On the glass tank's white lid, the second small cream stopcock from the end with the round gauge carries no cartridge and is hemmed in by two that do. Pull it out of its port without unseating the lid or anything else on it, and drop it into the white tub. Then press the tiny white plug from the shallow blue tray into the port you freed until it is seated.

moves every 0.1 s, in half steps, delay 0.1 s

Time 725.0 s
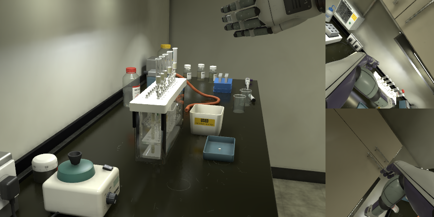C517 R583451564401514491489490599093t515490622i521603619m504605623r487605619l472601598e670468612 L549501426474511596591471529093t515510622i521397619m504395623r487394619l472399598e640549379

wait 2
R497504495498498500500
R490510490492494497500
R483518483487488494500
R478526474483484493500
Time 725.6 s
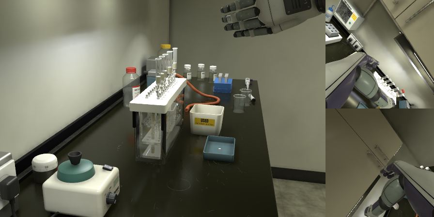C517 R581453562402515487486495599093t515490622i521603619m504605623r487605619l472601598e669468612 L549501426474511596591471529093t515510622i521397619m504395623r487394619l472399598e640549379

R474534467477482490500 L502498500
R471540458472478487500e488504498
R471546450464474485500e489504496
R472550442457474482500e482508497
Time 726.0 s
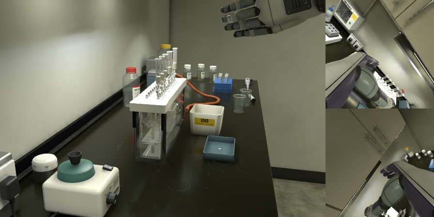C517 R575462553407519469471515595093t515490622i521603619m504605623r487605619l472602598e666469611 L549501426474511596591471529093t515510622i521397619m504395623r487394619l472399598e640550379

R474552434449472480500e480512496
R477552427441472477500e480514496
R482548421434472473500e478518496
R487542414426474470500e476518496
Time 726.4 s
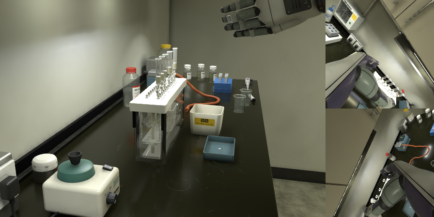C517 R570473537419515443460557572093t515490622i521603619m504605623r487605619l472602598e662472610 L549501426474511596591471529093t515510622i521397619m504395623r487394619l472399598e640550379

R492534411419478467500e474520495
R496520414411480463500e473526493
R495506416404484460500e473528493
R493492426399488455500e475528493
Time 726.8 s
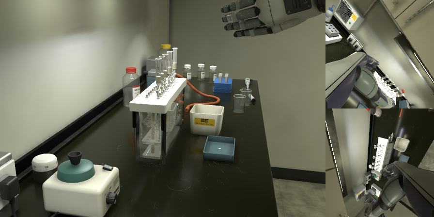C517 R568478517431492429474595515093t515490622i521603619m504605623r487605619l472602598e656476609 L549501426474511596591471529093t515510622i521397619m504395623r487394619l472399598e640549379

R489476439395492450500e473530491
R480464456392498447500e473536491
R466460473388502445500e472540489
R454458496385504442500e474540489 Le500500500
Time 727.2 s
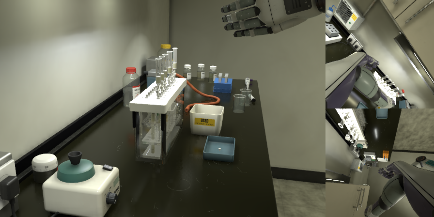C517 R564472505424466445510578438093t515490622i521603619m504605623r487605619l472602598e650483607 L549501426474511596591471529093t515510622i521397619m504395623r487394619l472399598e640549379

R444460514387506442500
R445464522393508450500
R455468522403510462500
R461478523414512468500e477528483
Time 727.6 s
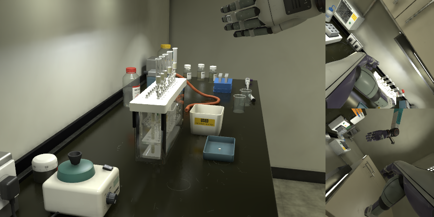C517 R552464510407469478523499403093t515490622i521603619m504605623r487605619l472602598e644491604 L549501426474511596591471529093t515510622i521397619m504395623r487394619l472399598e641549379

R462494530420516469500e473536479
R458510539425520468500e477534481
R457530545429522466500e477530480
R461546546433526465500e479532480
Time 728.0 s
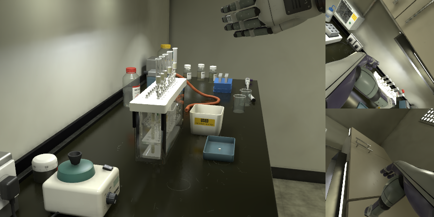C517 R542464518401489505503439420093t515490622i521603619m504605623r487605619l472602598e639498600 L549501426474511596591471529093t515510622i521397619m504395623r487394619l472399598e641549379

R467562545439528464500e481530480
R474572542446528463500e483528481
R482582539450528462500e487528483
R489586535456528461500e487524483
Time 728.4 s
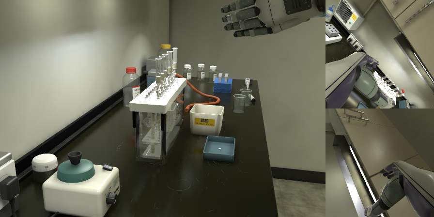C517 R535480528405523522469415458093t515490622i521603619m504605623r487605619l472602598e635504596 L549501426474511596591471529093t515510622i521397619m504395623r487394619l472399598e641549379

R499588528462528462500e487522483
R506586523468528466500e489522484
R513582519474526467500e490518486
R517574515479522470500e491518484
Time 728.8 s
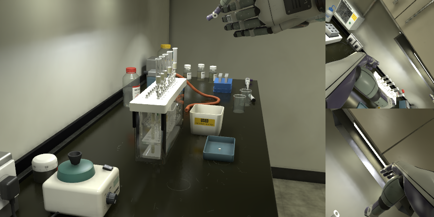C517 R536501535422555529440420491093t515490622i521603619m504605623r487605619l472602598e633510592 L549501426474511596591471529093t515510622i521397619m504395623r487394619l472399598e640549379

R520566512483520472500e492516486
R519556508484518477500e492512488
R519548506488514479500
R517538505493512482500
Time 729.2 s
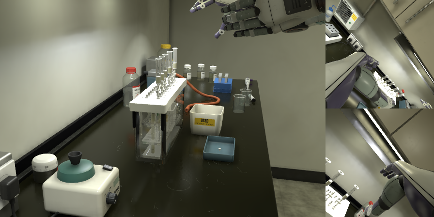C517 R540516537439573531426434511093t515490622i521603619m504605623r487605619l472602598e631513590 L549501426474511596591471529093t515510622i521397619m504395623r487394619l472399598e640549379

R514524503494510487500
R510516500
R504508499499502496500
hold
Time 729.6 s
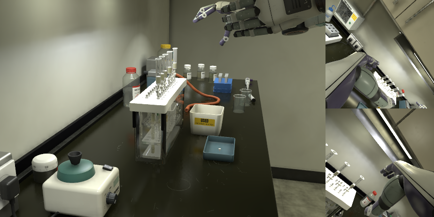C517 R543522538447579531421441517093t515490622i521603619m504605623r487605619l472602598e631516588 L549501426474511596591471529093t515510622i521397619m504395623r487394619l472399598e640550379

hold
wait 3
Ri499500500m500496501r500499500
Ri497500500m500479500r500485503l500495503
Ri496500500m501449487r500456498l502473507
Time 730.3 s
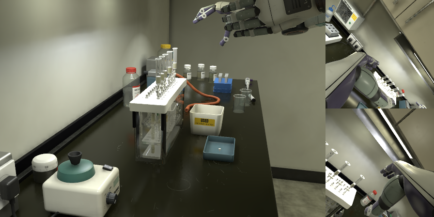C517 R543522538448580531421441518093t515490622i521603619m504602623r487604620l472601599e630516588 L549501426474511596591471529093t515510622i521397619m504395623r487394619l472399598e640550379

Ri496500500m502443471r503435474l506447497
Ri497500500m502459470r504446459l509442475
Rr503473467l507461469
Rm501494492r501494484l505484475
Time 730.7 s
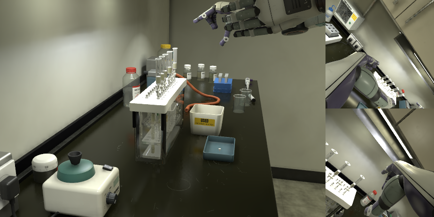C517 R543522538448580531421441518067t515490622i516603619m506542596r490535591l479541590e630516588 L549501426474511596591471529093t515510622i521397619m504395623r487394619l472399598e640550379

Rm500496493r500498495l502495489
R504498501r501498494l502498495
Li499500500m500504501r500501500
Li497500500m500521500r500515503l500505503
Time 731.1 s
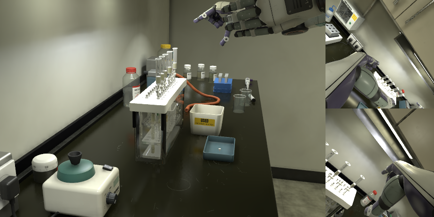C517 R543522537448580531421441518065t515490622i516603619m506537588r491532580l482532572e630516588 L549501426473511596591471529093t515510622i521397619m504395623r487394619l472399598e641550379

Li496500500m501550487r500544498l502527507
Li496500500m502557471r503565474l506553497
Li497500500m501541470r504554459l509558475
Lm501518480r503528467l507538470
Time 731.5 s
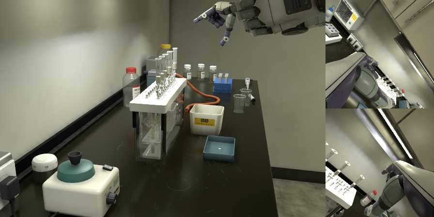C517 R543522538448580531421441518065t515490622i516603619m506536587r492532579l482532571e630516588 L549501426474511596591471529071t515510622i517397619m505451605r489452608l475440603e640550379

Lm501506492r501508480l505516475
L500500498m501504493r500502493l502505488
Rt500502500i500499500 Lr501501495l502502495
R498502498t500505500i500496501 L499502506495504505500l501501498
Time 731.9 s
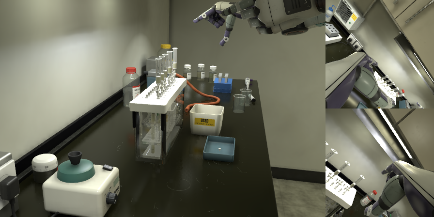C517 R543522538448580531421441518065t515490622i516603619m506536587r492532579l482532571e630516588 L549501426474511596591471529065t515510622i516397619m506463589r491468580l481467572e640550379

R499504496t500508500i500493502 L499506516490508510500l501500499
R499504496t500510500i500491503 L500508524485510516500r500500499
R495504495t500511500 L495510529482512519500
R489506494t500511500i499494501 L488514530480514523500
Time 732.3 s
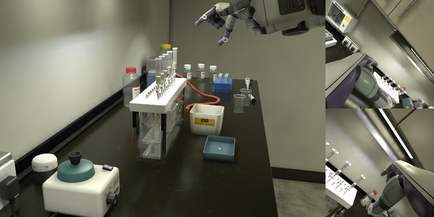C517 R543523537448580531421441518051t515500622i516595621m506536587r492532579l482532571e631516588 L549503430479518596595482525065t515510622i516397619m506464587r492468578l481468571e640550379

R489506494t500511500i499493501 L488516532477516524500
R493506493t500509500i500492501 L491516535477516524500
R495508493t500507500i500492501 L493514537478516522500
R493508495t500505500i500491501 L493514537478516522500
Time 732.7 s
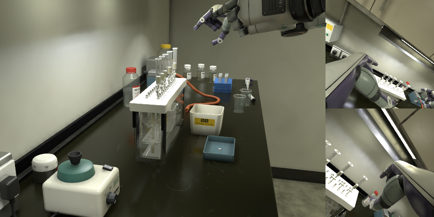C517 R541525536448580531421441518034t515512622i515586622m506536587r492532579l482532571e629517586 L546507438486531594599503514065t515510622i516397619m506464587r492468578l482468571e637550381

R493508495t500504500i500490500 L491516535477516524500
R493508495t500504500i500489500 L493514537477516524500
R493508495t500505500i500491500e495498493 L493514537477516524500
R491510492t500506500i500495500e493498493 L493514537477516524500
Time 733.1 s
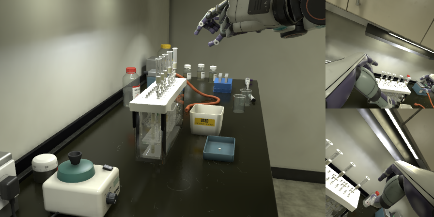C517 R539527534448580531421442518022t515518622i515574623m506536587r492532579l482532571e628518584 L544511446490545589597522499065t515510622i516397619m506464587r492468578l482468571e633549382

R489510492t500506500i500495500 L493516537478516522500
R489510492t500507500 L493516535478516522500
R491508492t500504500i500497500 L493514535477516524500
R494508491t500501499i500497499 L495514536477516524500
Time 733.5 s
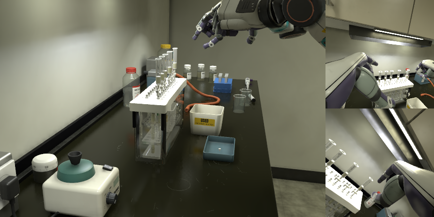C517 R536529532448580531421442518012t515525622i515568623m506536587r492532579l482532571e627518582 L542515453492559580591538482065t515510622i516397619m506464587r492468578l482468571e629547384

R491508492t500502500i500499500 L493514537477516524500
R491510496t500502500 L491516539477516524500
R492510497 L493516539478516522500
R493508495 L495514540478516522500
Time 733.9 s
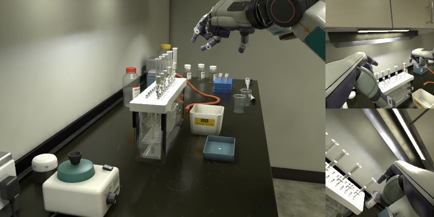C517 R534531531448580531421442518009t515528622i515567623m506536587r492532579l482532571e625519580 L540519462489570570579549463065t515510622i516397619m506464587r492468578l482468571e624546387

R491508492 L495514538477516524500
R491508492 L495516536477516524500
R493508493 L495516536477514524500
R493506493 L495516538477514524500
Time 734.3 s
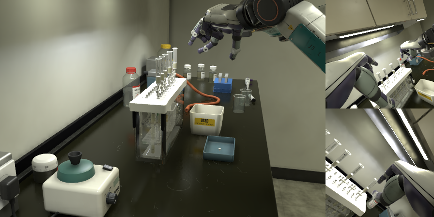C517 R532533530448580531421442518008t515528622i515567623m506536587r492532579l482532571e624520578 L539523470484580558564553445065t515510622i516397619m506464587r492468578l482468571e618544391

R493506493 L495516538478516522500
R493508493 L495516538478516522500
R493508495 L495516538477516524500
R495506495 L495518536477516524500
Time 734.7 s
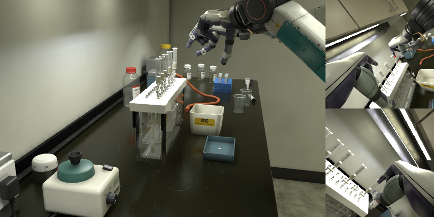C517 R530535528448580531421442518008t515528622i515567623m506536587r492532579l482532571e623521576 L537527478475585546547552429065t515510622i516397619m506464587r492468578l482468571e613543395

R495504495 L493518535478516522500
R495504495 L490518533478516522500
R495506495 L488518530477516524500
R497504495500500502500 L489520528477516524500
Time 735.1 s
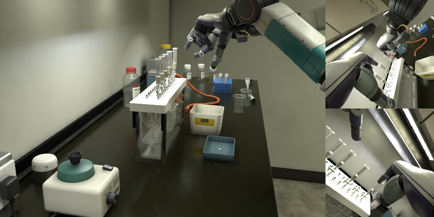C517 R529537527448580531421442518008t515528622i515567623m506536587r492532579l482532571e623522575 L534532485465587534528545415065t515510622i516397619m506464587r492468578l482468571e609541399

R495504495 L487522528477516524500
R493506495 L481524525477516524500
R493506495 L480524523478516522500
R495504495 L480524521478516522500
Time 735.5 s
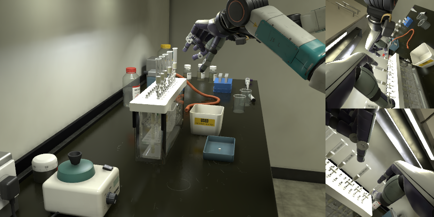C517 R527538526448579531421441518008t515528622i515567623m506536587r492532579l482532571e622522573 L530537491452585524509532406065t515510622i516397619m506464587r492468578l482468571e605539404

R497504495 L480524521480516523500
R496504497 L480522519480514523500
R498504498 L483520517480514521500
R498502498e496494497 L483518515483512517500
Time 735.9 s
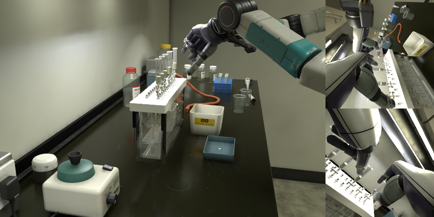C517 R526539525448579531421441518008t515528622i515567623m506536587r492532579l482532571e622523572 L525542495441579517494516402065t515510622i516397619m506464587r492468578l482468571e602537408

R498502498 L485518514485510516500
R496502497 L488514512487510514500
R496504497 L490512510490508512500
R496502497 L492510509492506511500
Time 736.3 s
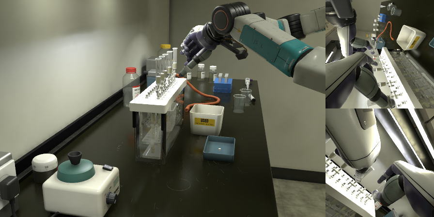C517 R525540525448579531421441518008t515528622i515567623m506536587r492532579l482532571e621522571 L521546497433573513485504401065t515510622i516397619m506464587r492468578l482468571e600536412

R498502498 L495508505493506507500
L496502501
L500500500500500502500
L502500500
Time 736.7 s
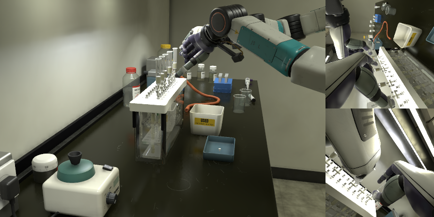C517 R525541524448579531421441518008t515528622i515567623m506536587r492532579l482532571e621523571 L520547498431571513481499402065t515510622i516397619m506464587r492468578l482468571e599535413

hold
hold
hold
hold
R502498498
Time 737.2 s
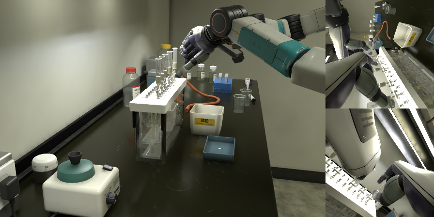C517 R525541524448579531421441518008t515528622i515567623m506536587r492532579l482532571e621523571 L520547499430571513482499402065t515510622i516397619m506464587r492468578l482468571e599536413

L502496498
R502496498
hold
hold
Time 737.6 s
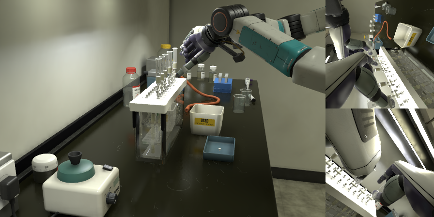C517 R525540524448579531421441518008t515528622i515567623m506536587r492532579l482532571e621523570 L520547498430570513482499402065t515510622i516397619m506464587r492468578l482468571e599535413

R493512505 L493510503
R487522506 L487520506
R479534506 L480526507
R475538505 L479530506
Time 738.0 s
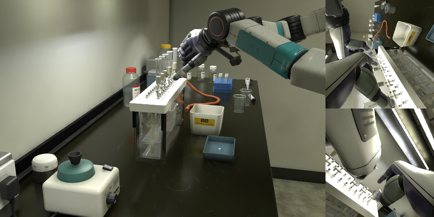C517 R523544525448579531421441518008t515528622i515567623m506536587r492532579l482532571e621524570 L518550499430571513482499402065t515510622i516397619m506464587r492468578l482468571e599536414

R475538505 L479530502
R477534504 L481526503
R479530502e495504485 L485524503
R483528505e494500489 L489524502
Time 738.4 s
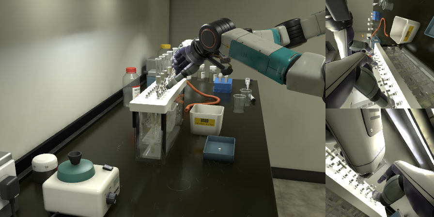C517 R517552526448579531421441518008t515528622i515567623m506536587r492532579l482532571e620527566 L513556500430571513481499402065t515510622i516397619m506464587r492468578l482468571e598537418

R485522505 L496522501
R489518502 L500516502
R492512501 L500512500
R493510503 L500510500
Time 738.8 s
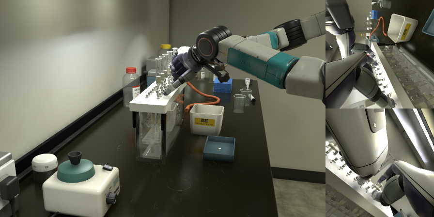C517 R514557527448579531421441518008t515528622i515567623m506536587r492532579l482532571e620527564 L512561500430571513482499402065t515510622i516397619m506464587r492468578l482468571e599538419

hold
hold
hold
hold
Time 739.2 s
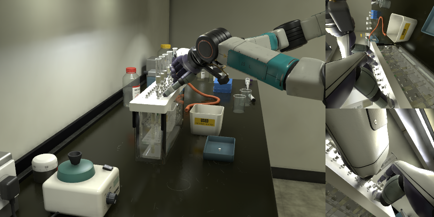C517 R513558527448579531421441518008t515528622i515567623m506536587r492532579l482532571e619528563 L512562500430570512482499402065t514510622i516397619m506464587r492468578l482468571e599538420

R502498498t500502500i500498500 L500500500t502499500
Rt500505500i501494499 L500502500
R502498498
Rt499505500i500497500 L502502500
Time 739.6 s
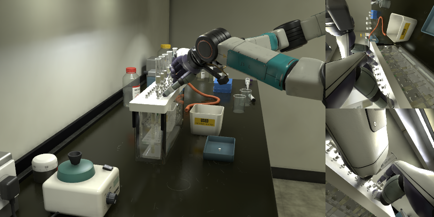C517 R513558527448579531421441518003t515531622i516563622m506536587r492532579l482532571e620528563 L512562501430570512481499402065t513510622i516397619m506464587r492468578l482468571e599538420

R500500500t500504500i500502500 Lt503500501
R498500498t500504500 L496504497t504500501
Rt500504500i500498500
Rt500505500i500495499 Lt505499500
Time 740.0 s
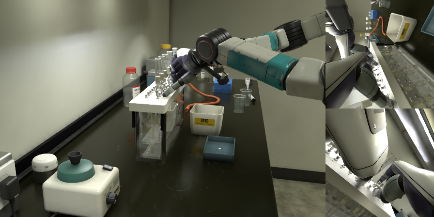C517 R513558527448579531421441518000t515536622i516563622m506536587r492532579l482532571e620528563 L512562501430570512482499402065t513510622i515397619m506464587r492468578l482468571e599538420

Rt500505500 L500504500t506499500
Rt501506498i501495499m500500499r500500499l500500499
R502500502t502517492i503484495m500499496r500499496l501500497 L500506500t507499501
Rt504526486i505474490m500498496l502499496 L500506500
Rt504527485i505472489m500498496r500499496l502499496
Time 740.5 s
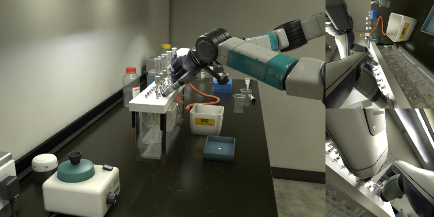C517 R513558527448579531421441518000t516539622i516560622m506536586r492531578l482532570e619528563 L511562501430570512482499402065t513510622i515397619m506464587r492468578l482468571e599538420

Rt503527485m501498496r500499496l501499496 Lt508498501
Rm501498496r500499496l501499496 L500506498t509498500
Rm500498496r500499496l501499496 L500508498500500498500
R502496498m500498496r500499496l501500496 Lt510498500
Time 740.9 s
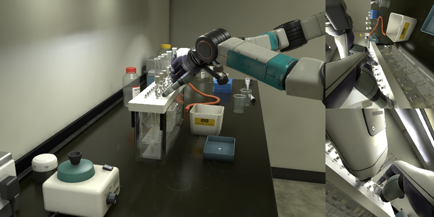C517 R513558527448580531421442518000t516539622i516559622m507535583r492530573l483531564e619528563 L511562501430570512481499402065t513510622i515397619m506464587r492468578l482468571e599538420

R502494498m500499496r500499496l501500497 L498510500
R502492498502500502500i505474489m500499496r500499496l500500498 L498514500
R502490498m500499496r500499496l500500498 L498516500t511499501i501500500
R501486496m500499496r500499496 L498518498
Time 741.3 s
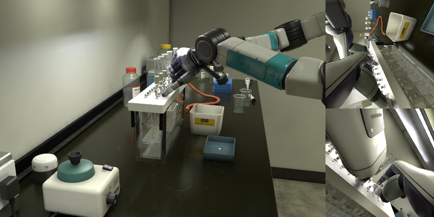C517 R514558527449580531421442519000t515538622i516558621m506533579r492529569l484530560e619528563 L511562501430570512481498402065t513510621i515396618m506464587r492468578l482468571e599538420

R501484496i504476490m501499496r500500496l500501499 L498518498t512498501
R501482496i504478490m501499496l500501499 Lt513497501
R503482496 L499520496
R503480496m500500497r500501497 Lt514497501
